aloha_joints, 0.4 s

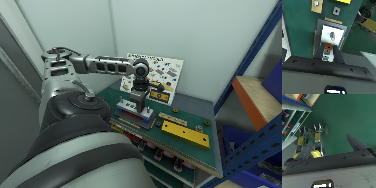R joints 150 89 -106 143 -51 114 -118, 200 -299 1053, 0 0 -100, 0 -100 0, 110. L joints 57 101 -58 134 94 -86 -25, 272 372 915, 0 0 -100, -86 -50 0, 29. Torso joints 360. Base. Head 58 35. Camera 87 74 1250, 43 69 -58, 85 -53 0
[0.991, 1.757, -1.005, 2.331, 1.637, -1.496, -0.442, 0.26, 2.626, 1.558, -1.848, 2.495, -0.898, 1.997, -2.055, 1.00, 0.360, 0.000, 0.000, 0.000, 1.014, 0.615]

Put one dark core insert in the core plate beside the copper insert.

[1.107, 1.729, -1.012, 2.322, 1.692, -1.595, -0.427, 0.31, 2.625, 1.560, -1.849, 2.496, -0.901, 1.996, -2.056, 1.00, 0.361, 0.000, 0.000, 0.000, 1.011, 0.615]
